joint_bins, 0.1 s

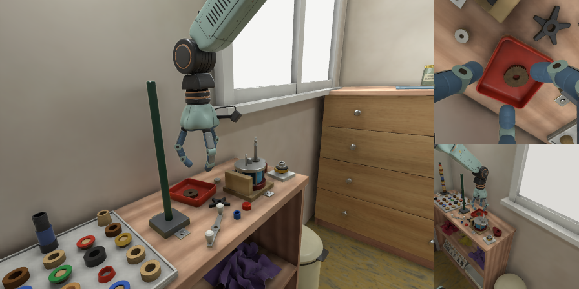R joints 15 36 81 3 53 -95, 539 -145 92, 0 -1 -100, 20 98 0, 52, tips 0 -34 146, 29 18 146, -29 18 146. Torso joints 194. Base. Camera 302 323 289, 37 -89 -28, -93 -37 -5

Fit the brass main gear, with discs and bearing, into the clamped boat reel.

134 119 136 129 128 124 95 128 128 128 128 128 128 128 128 128 128 128 128 128
